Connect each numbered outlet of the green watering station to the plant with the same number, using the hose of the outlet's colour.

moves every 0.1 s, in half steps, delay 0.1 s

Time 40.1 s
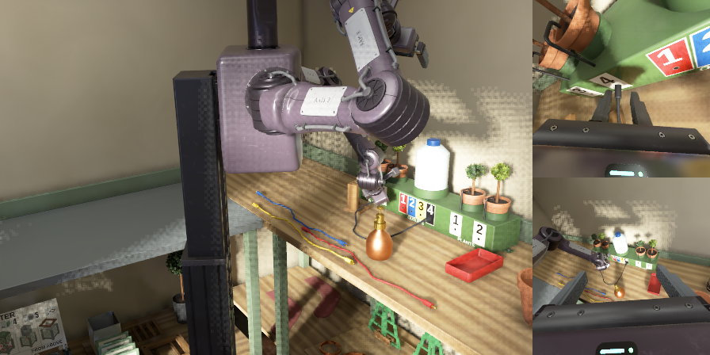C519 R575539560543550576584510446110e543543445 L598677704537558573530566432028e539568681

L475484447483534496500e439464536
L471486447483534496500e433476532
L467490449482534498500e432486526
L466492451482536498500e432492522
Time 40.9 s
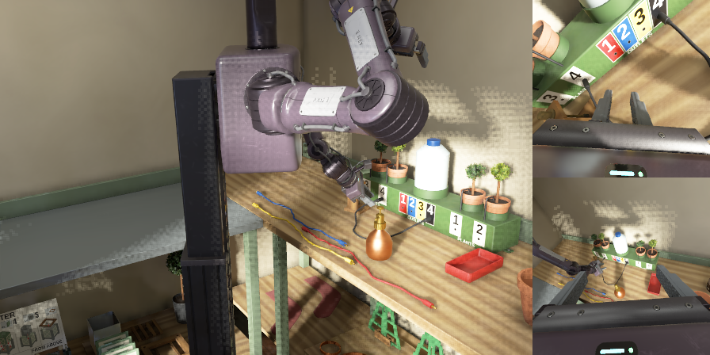C519 R575538560543550576584510446110e543543445 L585673682565570529491545411028e509559693

L455500453482534505500
L454502454484534506500
L451502455484534506500
Re499500502 L451502455484534506500e480482501
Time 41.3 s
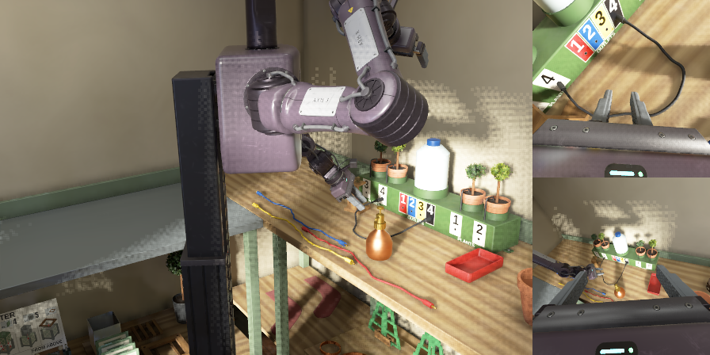C519 R575539560543550576584510446110e543543445 L574673671566575500464532413028e496555694

L451504455484534509500e489486502
L451508455486534510500e492490502
L454506454488534511500e492494502
L452508453488534511500e497496501
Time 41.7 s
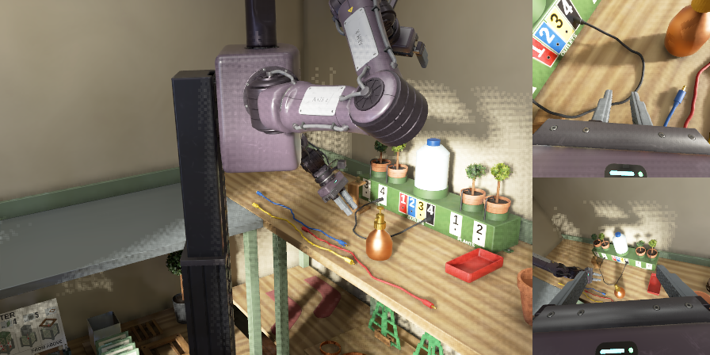C519 R575539560543550576584510446110e543543445 L565674662560577478443521421028e494552694

L453510452489534512500e503502502
L455514453488534514500
L460516452490534515500
L470520456492530512500
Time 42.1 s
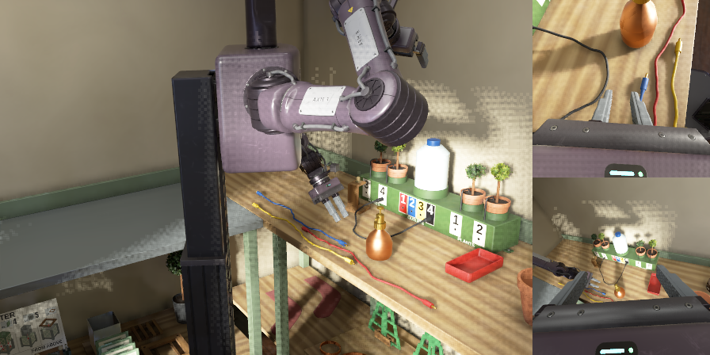C519 R575539560543550576584510446110e543543445 L555677652544579457423509437028e495552694

L480524465494520508500
L492522473497512505500
L497514483
hold
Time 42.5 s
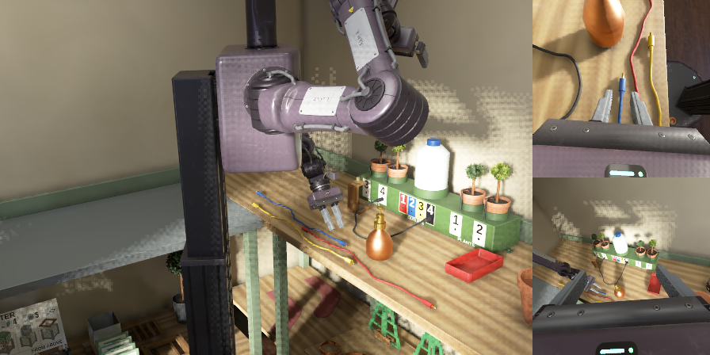C519 R575539560543550576584510446110e543543445 L551682644530580448413500450028e501556694

hold
hold
L503508492
L507522483
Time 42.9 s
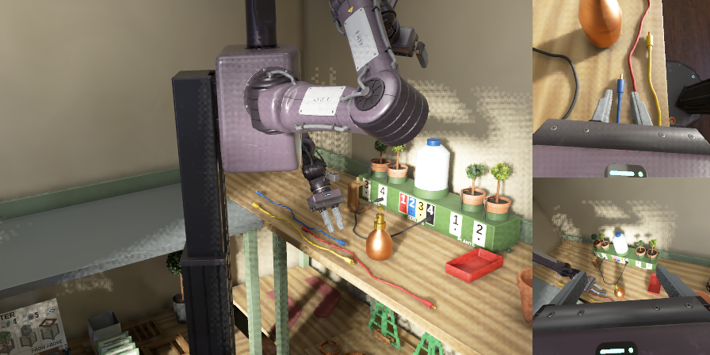C519 R575538560543550576584510446110e543543445 L550682644530580447413500451028e501557694

L510530478
L510530478
L508524481
L504516486
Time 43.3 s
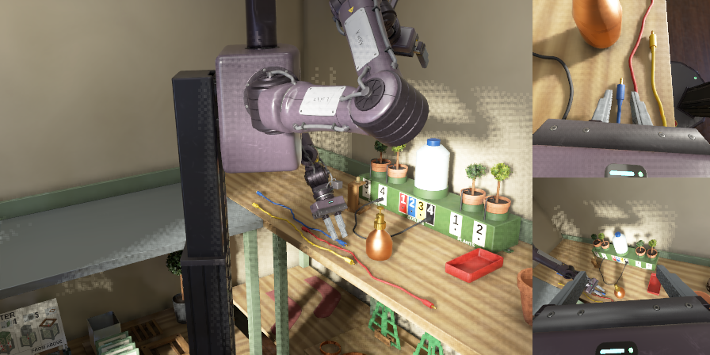C519 R575539560543550576584510446110e543543445 L553689639530579447413500451028e509563693

hold
hold
L498498499
hold
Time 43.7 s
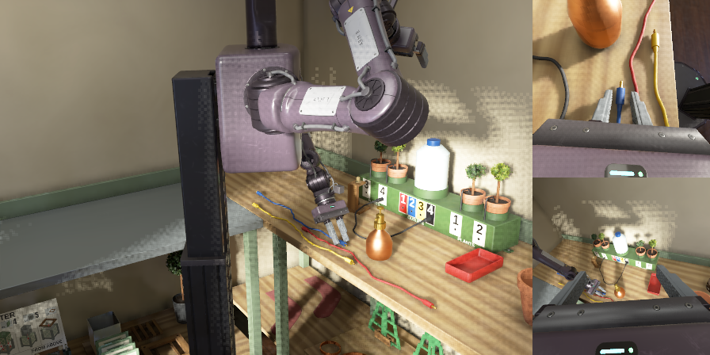C519 R575538560543550576584510446110e543543445 L554690638530580447413500451028e510564692

L499500497500500500472
hold
L498498499
hold
hold
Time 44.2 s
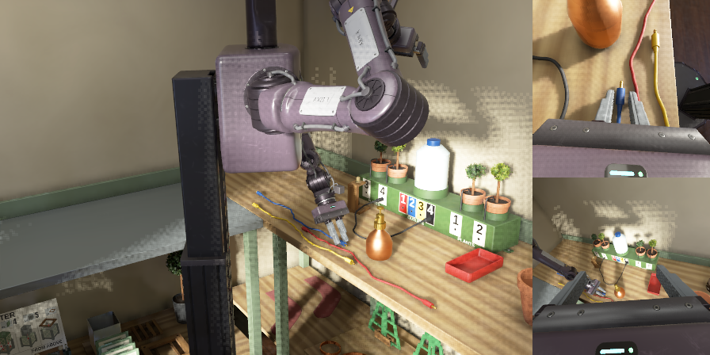C519 R575539560543550576584510446110e543543445 L554691638530580447413500451016e510564692

hold
L498496499
L500478500502496501500
L504454501502492501500
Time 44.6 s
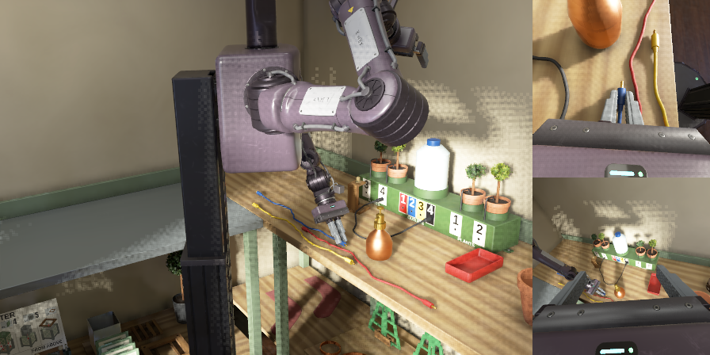C519 R575539560543550576584510446110e543543445 L554690638530580448413500450012e510564692

L517434507500480500500
L533426512498468499500
L554434520500464500500
L574450526500462500500
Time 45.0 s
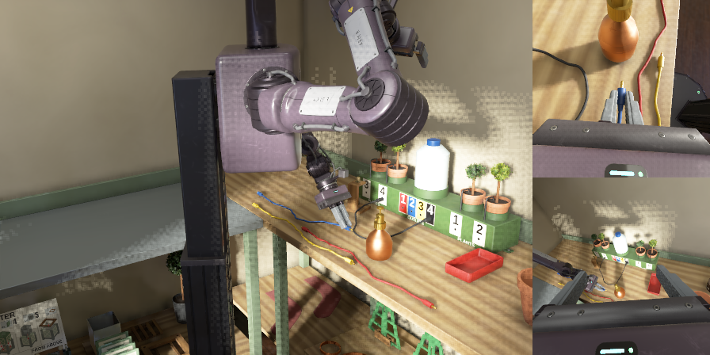C519 R575538560543550576584510446110e543543445 L559676640539580454424500435012e501556694

L586470526500462500500
L590484520501462498500
L594490507501462498500
L593492495500462500500
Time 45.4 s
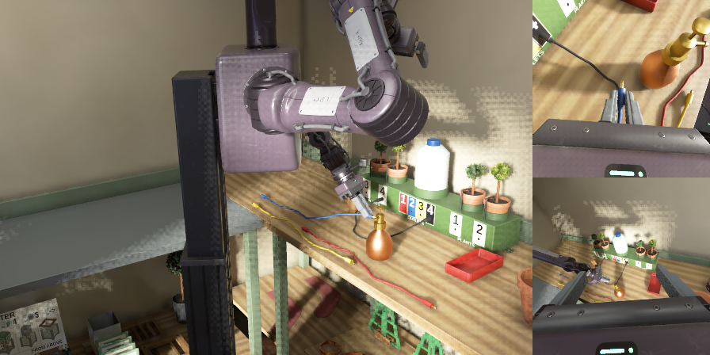C519 R575539560543550576584510446110e543543445 L578670645550580467445500416012e501556694

L590492484500462500500
L587494474501462498500
L584496465501462498500
L582498461500462500500
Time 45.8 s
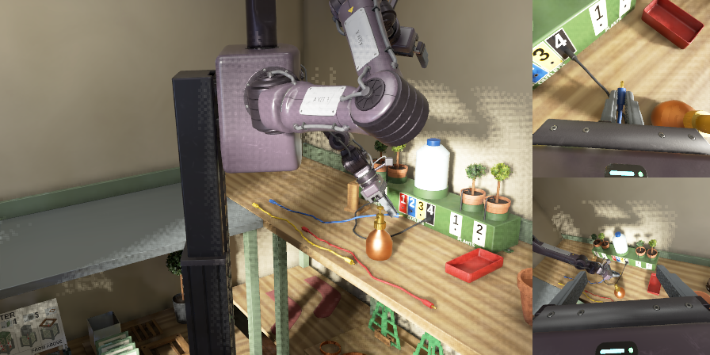C519 R575539560543550576584510446110e543543445 L598669642558580482471500404012e513562692

L578500459500462500500
L578502456500462500500
L574504454502462501500e590538445
L572506450502462501500
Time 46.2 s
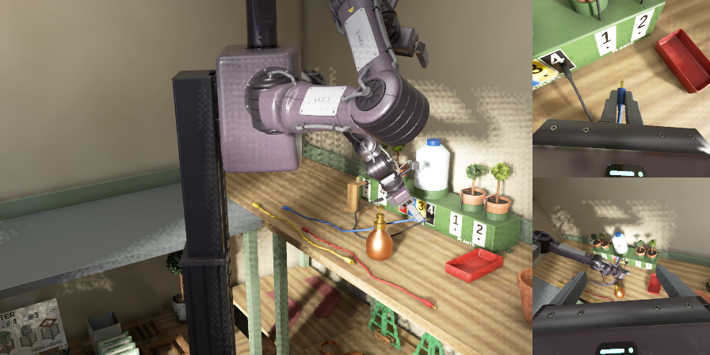C519 R575539560543550576584510446110e543543445 L618671631560580502503500400012e535573682

L569508447501462498500
L566514448501462498500
L568522456500462500500
L571526466500462500500
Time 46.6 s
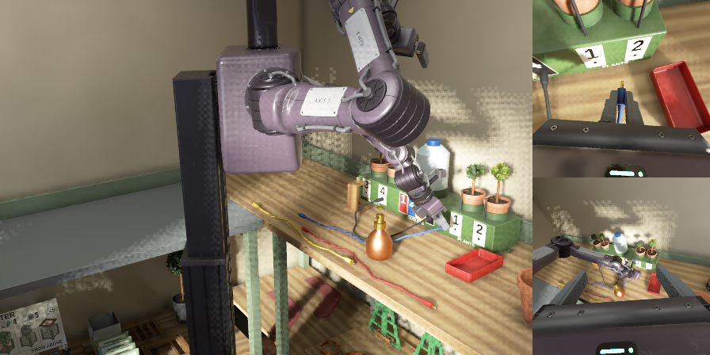C519 R575539560543550576583510446110e543543445 L632673622558580517528500404012e548580669

L567532480500464500500
L559534491500470500500
L543528500500482500500
L528518505
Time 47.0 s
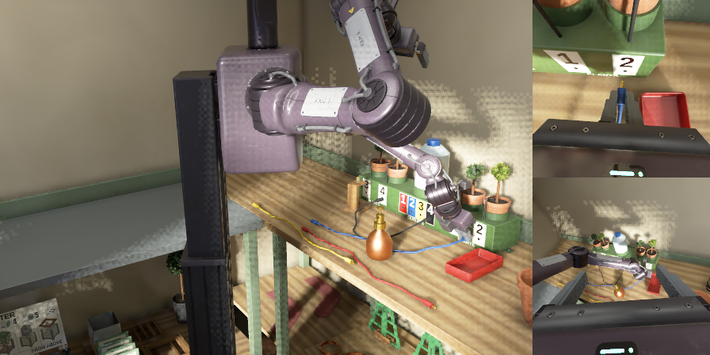C519 R575539560543550576583510446110e543543445 L648681617551580531552501414012e559590644

L514508507499500497500
hold
hold
hold
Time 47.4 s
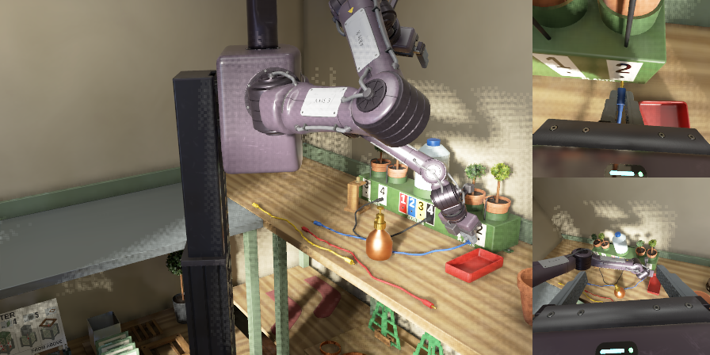C519 R575538560543550576584510446110e543543445 L650683618552580531552500414012e559590642

hold
hold
hold
L498498503
hold
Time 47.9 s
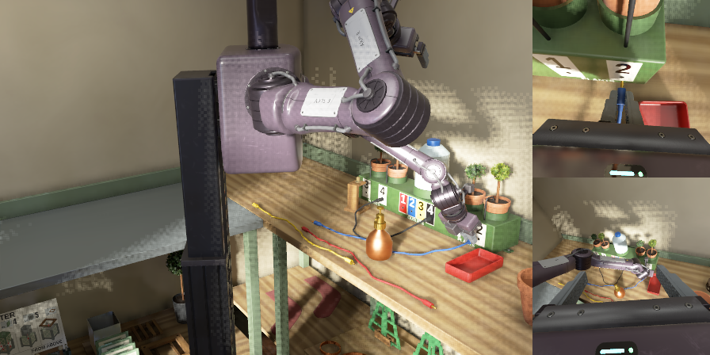C519 R575539560543550576584510446110e543543445 L650683618552580531552500414012e559590642

hold
hold
L499498502
L501498503
L505498503
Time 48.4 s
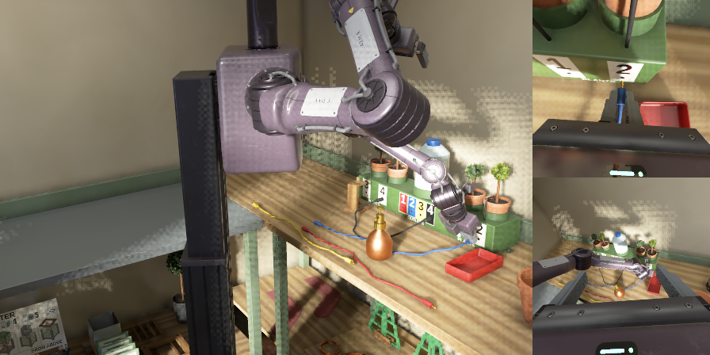C519 R575539560543550576584510446110e543543445 L650683619552580531552500414012e559590642

L507498507
L509498508
L511496509501498498500
L511494512
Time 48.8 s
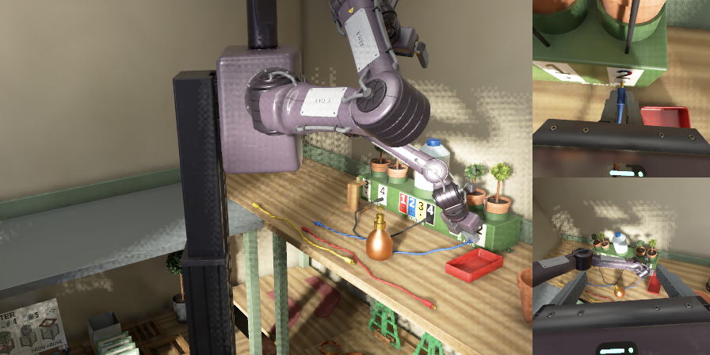C519 R575539560543550576584510446110e543543445 L652683620551580531552500414012e560590640

L515492517501498496500
L518492519
L517492521503496495500
L522492524
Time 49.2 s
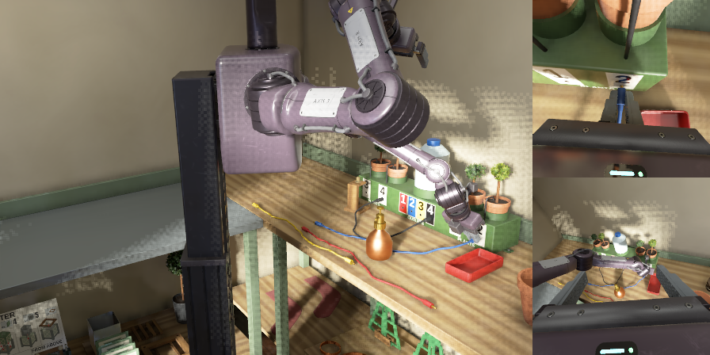C519 R575538559543549576584510446110e543543445 L653683620551580531552500414012e560590639

L526492529504496491500
L528492533
L532490538504494491500
L527490535
